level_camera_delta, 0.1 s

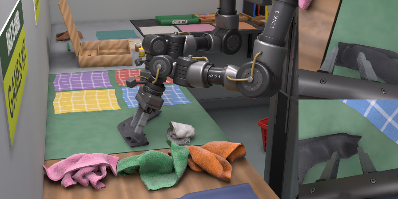R 6 587 1595, -4 100 -6, 56 7 82, 40. L -48 578 1337, -40 91 -11, -27 0 96, 42. Base. Camera 1437, 0 34 94, 100 1 0

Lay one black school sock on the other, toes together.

R504509505495499503498 L503487491500500500500 B500500500
